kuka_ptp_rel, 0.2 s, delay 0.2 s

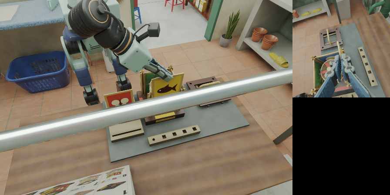R joints -21 53 -42 82 -103 -79 -123, 638 136 1053, 11 65 -75, 98 -17 -1, 3. Torso joints 443. Camera 978 -85 1434, -58 26 -77, 42 91 -1

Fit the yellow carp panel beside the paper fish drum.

PTP_REL {A1 0.28, A2 2.57, A3 0.47, A4 0.13, A5 1.97, A6 0.87, A7 -2.23}
GRIP(0.0)
